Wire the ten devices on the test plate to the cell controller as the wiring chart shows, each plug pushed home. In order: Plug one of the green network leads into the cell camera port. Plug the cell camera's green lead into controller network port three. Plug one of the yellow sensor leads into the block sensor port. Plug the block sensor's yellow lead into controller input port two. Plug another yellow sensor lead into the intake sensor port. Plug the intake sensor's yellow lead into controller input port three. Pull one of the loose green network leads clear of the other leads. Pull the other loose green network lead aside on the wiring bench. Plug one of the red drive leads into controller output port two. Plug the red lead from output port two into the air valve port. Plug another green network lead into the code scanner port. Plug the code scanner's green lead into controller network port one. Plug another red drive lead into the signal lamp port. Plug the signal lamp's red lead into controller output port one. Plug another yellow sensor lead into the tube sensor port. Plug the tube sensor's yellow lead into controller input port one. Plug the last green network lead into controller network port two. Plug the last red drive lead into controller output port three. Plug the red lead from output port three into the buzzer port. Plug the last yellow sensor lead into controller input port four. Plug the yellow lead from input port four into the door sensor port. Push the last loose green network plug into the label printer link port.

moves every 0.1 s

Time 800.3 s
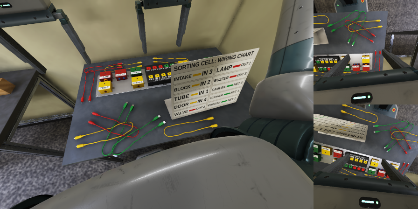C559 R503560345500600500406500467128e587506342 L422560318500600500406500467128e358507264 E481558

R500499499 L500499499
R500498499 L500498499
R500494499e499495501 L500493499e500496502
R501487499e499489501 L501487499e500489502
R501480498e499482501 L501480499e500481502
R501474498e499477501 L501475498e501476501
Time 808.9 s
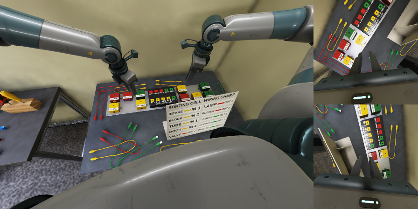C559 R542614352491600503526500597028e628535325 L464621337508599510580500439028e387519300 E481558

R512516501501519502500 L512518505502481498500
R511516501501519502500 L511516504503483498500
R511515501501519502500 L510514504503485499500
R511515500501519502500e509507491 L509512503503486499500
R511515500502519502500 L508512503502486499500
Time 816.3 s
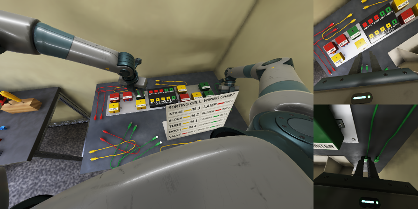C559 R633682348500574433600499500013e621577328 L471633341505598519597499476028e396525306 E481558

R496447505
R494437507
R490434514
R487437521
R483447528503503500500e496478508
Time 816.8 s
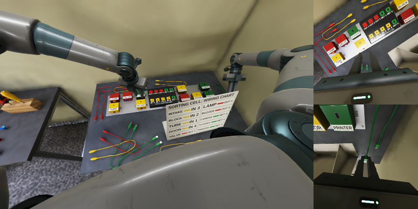C559 R630657354500575434600500500013e628562325 L471633341505598519597500476028e396525306 E481558

R482459530507507500500
R483472526512511499500
R487482521515514499500
R489489517517516498500
R490491516518516497500
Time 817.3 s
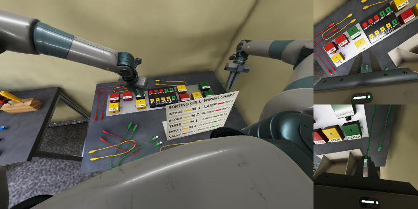C559 R624647365491586450598499482013e633554321 L471632341505598519597499476028e396525306 E481558

R489493516518516496500
R488494517517516496500
R488495517517516495500
R489495517517516494500
R489496517517516493500
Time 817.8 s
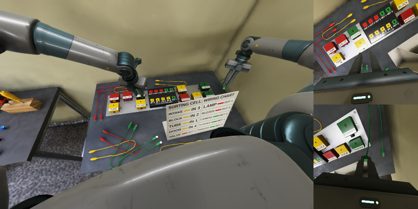C559 R620645373490597476591499459013e642551310 L471633341505598519597499476028e396525306 E481558

R489497517516516493500
R489498517516516492500
R489498517515516491500
R489499517515516490500
R489499518514515489500
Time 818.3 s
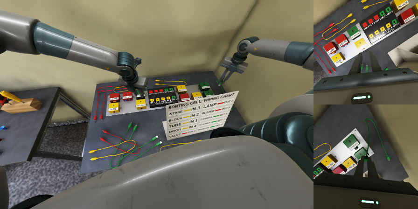C559 R615645380501600499579499438013e645551305 L471633341505598519597499476028e396525306 E481558

R489499518514515489500
R488499518514515488500
R489500517513516488500
R489501517512516487500e485497524
R489502517511516486500e480497530
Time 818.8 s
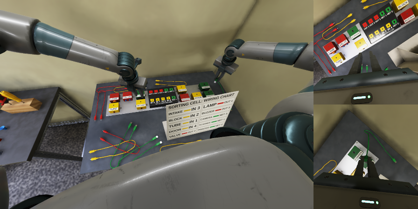C559 R611646389520597516562500422013e642551310 L471633341505598519597500476028e396525306 E481558

R489502517511516485500e475497534
R489502517511516485500
R490503516510516484500
R490505516509516484500
R490506515508516484500
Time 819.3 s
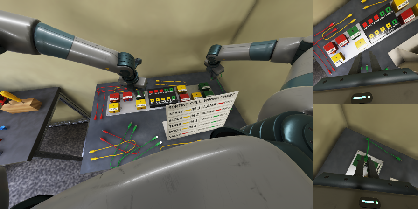C559 R607648396546586521542500409013e630551324 L471633341505598519597500476028e396525306 E481558

R490507515507515483500
R491509514506515483500
R491512513505515483500
R492516512505515483500
R493523510504512487500e445525531
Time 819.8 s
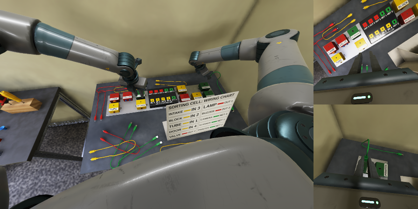C559 R604654402569571514520500402013e610558341 L471633341505598519597500476028e397525306 E481558

R494527507502507491500e457525521
R496520503501503496500e472518513
R498510500e488512505
R499502499501500500500e496504501
hold
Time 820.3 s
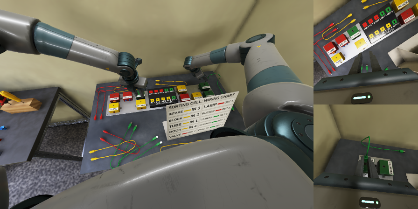C559 R602661404573567512516500401013e599564346 L471633341505598519597500476028e397525306 E481558

hold
hold
hold
hold
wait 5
R500502498
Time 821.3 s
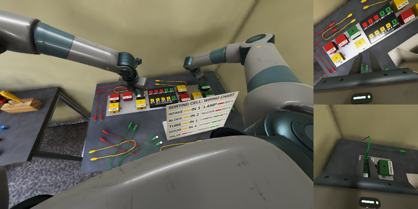C559 R602661404573567512516500401013e599564346 L471633341505598519597499476028e397525306 E481558

R501509497500501499500
R501516496
R500519497
R499518498
R499517498
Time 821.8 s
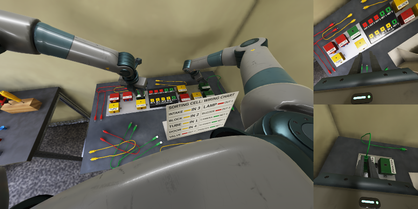C559 R603667403574566511515500401013e597568346 L471633341505598519597499476028e397525306 E481558

R499515498
R500514498
R500514499
hold
hold
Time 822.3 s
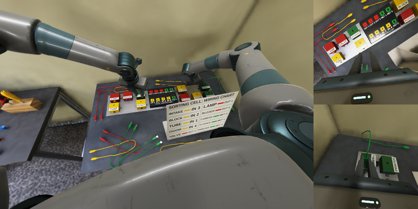C559 R603672404575565511515500401013e594572348 L472633341505598519597499476028e397525307 E481558

R500508499
R500509499
hold
hold
hold
